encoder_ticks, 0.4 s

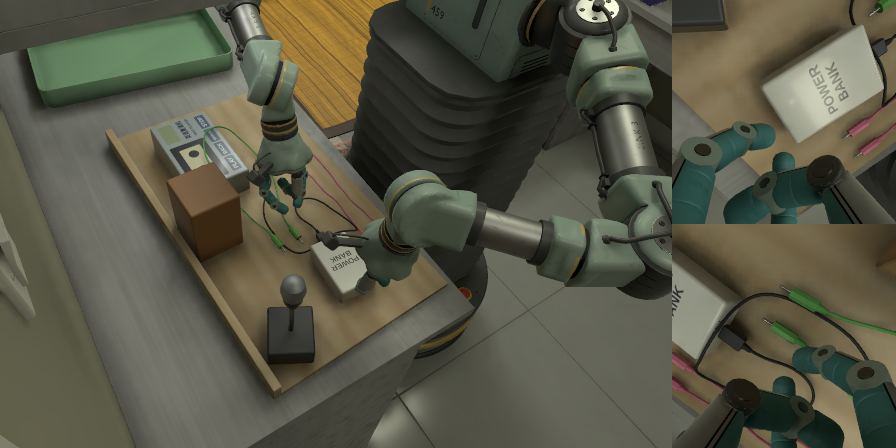R joints 88 12 -105 93 -108 67 -30, 471 72 851, -1 31 -95, 3 -95 -31, 24, tips 0 28 102, 14 8 147, -14 8 147. L joints 71 61 -78 111 -119 94 -71, 442 272 876, -1 -24 -97, -1 -97 24, 24, tips 0 -29 103, 13 -8 147, -14 -8 147. Torso joints 352. Base. Camera 786 586 1578, -39 -48 -79, -84 53 10
3046,2180,852,3105,821,2810,1708,24,0,28,102,14,8,147,-14,8,147,2858,2738,1164,3312,691,3122,1245,24,0,-29,103,13,-8,147,-14,-8,147,352,0,0,2048

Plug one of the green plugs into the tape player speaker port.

3032,2190,845,3095,822,2796,1674,24,0,28,102,14,8,147,-13,7,146,2871,2740,1167,3315,697,3137,1241,24,0,-29,103,13,-8,148,-13,-8,147,352,0,0,2048
